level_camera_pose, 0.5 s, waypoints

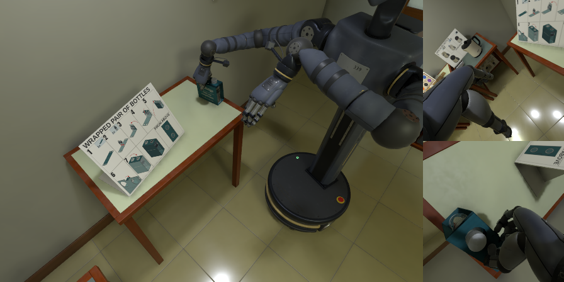R -66 853 1090, 9 82 56, -51 53 -68, 14, tips 16 26 106, 17 66 107, 6 44 72, -10 40 64, -21 39 58. L 130 599 600, 0 100 0, 86 0 51, 96, tips 15 12 123, 21 -106 124, 4 -106 125, -13 -107 122, -28 -104 102. Base. Camera 981, -4 78 63, 100 5 0
R484713522509582556449553432014t500500500i500500500m500500500r500500500l500500500 L533650400500600500586500551096t500500500i500500500m500500500r500500500l500500500 B500500500

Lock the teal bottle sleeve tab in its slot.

R484714523504586550447544428009t501503500i500498500m500500498r500501497l500500498 L532650400
